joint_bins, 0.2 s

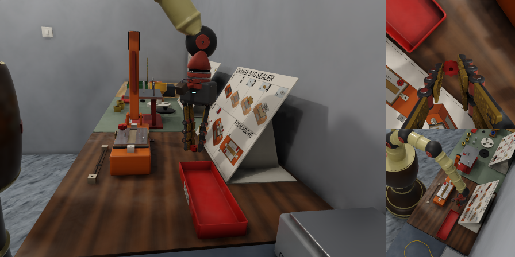R joints 26 42 32 69 0 38 -56, 627 -296 58, 0 0 -100, -48 88 0, 23. Torso joints 259. Base. Camera 242 -908 312, 50 82 -28, 86 -51 5

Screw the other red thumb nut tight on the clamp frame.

128 122 127 132 128 132 128 34 128 128 128 128
